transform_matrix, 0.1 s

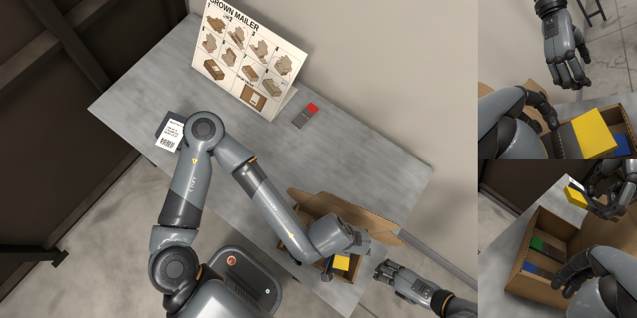R 399 -273 944, -1 0 -100, 9 100 0, 52, tips 17 13 123, 27 80 124, 6 81 125, -16 81 121. L 389 -91 1012, -1 5 -100, -57 82 5, 24, tips 17 -19 109, 26 -73 109, 6 -45 64, -14 -43 57. Base. Camera 192 130 1827, 25 18 -95, 62 -78 1
right matrix: -0.996 0.087 -0.005 0.399 0.087 0.996 0.000 -0.273 0.005 -0.001 -1.000 0.944; gripper: 0.052; thumb: 0.017 0.013 0.123; index: 0.027 0.080 0.124; middle: 0.006 0.081 0.125; ring: -0.016 0.081 0.121
left matrix: -0.820 -0.573 -0.013 0.389 -0.572 0.818 0.053 -0.091 -0.019 0.051 -0.999 1.012; gripper: 0.024; thumb: 0.017 -0.019 0.109; index: 0.026 -0.073 0.109; middle: 0.006 -0.045 0.064; ring: -0.014 -0.043 0.057
base: 0.000 0.000 0.000

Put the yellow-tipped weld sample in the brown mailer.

right matrix: -0.996 0.087 -0.005 0.398 0.087 0.996 -0.001 -0.273 0.005 -0.002 -1.000 0.944; gripper: 0.051; index: 0.027 0.081 0.124
left matrix: -0.844 -0.536 -0.012 0.390 -0.536 0.843 0.053 -0.083 -0.018 0.052 -0.998 0.994; gripper: 0.009; thumb: 0.020 -0.035 0.103; index: 0.025 -0.058 0.104; ring: -0.013 -0.043 0.057
base: 0.000 0.000 -0.001
